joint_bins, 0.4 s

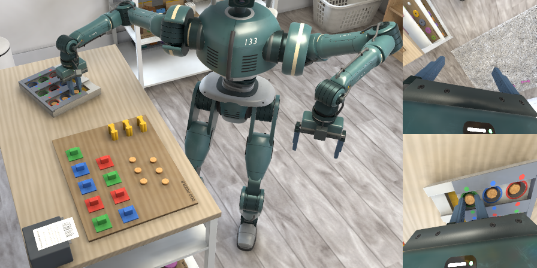R joints 108 130 -108 106 -102 90 -81, 149 -610 890, 0 0 -100, 86 -51 0, 23. L joints -33 129 36 100 121 -81 30, 441 327 1086, 0 0 -100, 0 100 0, 110. Torso joints 393. Base. Camera 1539 248 2092, -72 -18 -67, -26 97 2

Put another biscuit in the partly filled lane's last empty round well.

128 128 128 128 128 128 128 88 128 128 128 128 128 128 128 255 128 128 128 128
